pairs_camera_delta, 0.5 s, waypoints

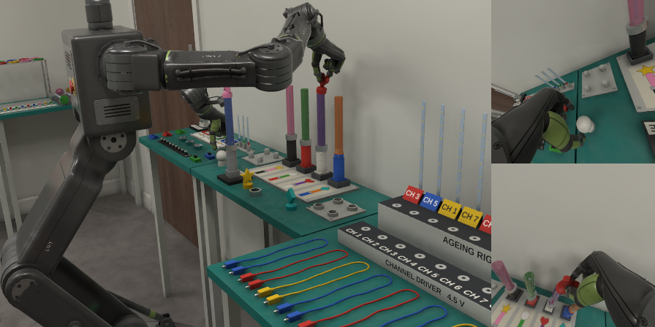R 224 -246 1652, -6 82 57, 90 -20 38, 0, tips 16 36 123, 16 57 124, 6 45 63, -10 43 56, -22 42 51. L -82 -67 1942, 6 95 31, -58 28 -76, 33, tips 15 -14 124, 15 -80 125, 6 -43 74, -10 -40 66, -22 -39 59. Base. Camera 1352, -6 -95 -31

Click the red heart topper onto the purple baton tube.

R: position x=-4 y=-1 z=+9 rotation rx=-2.3 ry=+0.4 rz=-1.0 grip=-1 thumb thumb_x=+2 thumb_y=+13 thumb_z=-4 index index_x=+2 index_y=-13 index_z=-4 middle middle_x=+0 middle_y=+0 middle_z=+0 ring ring_x=+0 ring_y=+0 ring_z=+0 little little_x=+0 little_y=+0 little_z=+0 | L: position x=+0 y=+0 z=+0 grip=-1 thumb thumb_x=+0 thumb_y=+0 thumb_z=+0 middle middle_x=+0 middle_y=+0 middle_z=+0 ring ring_x=+0 ring_y=+0 ring_z=-1 little little_x=+0 little_y=+0 little_z=+0 | base forward=+0 left=+0 turn_left=+0.0
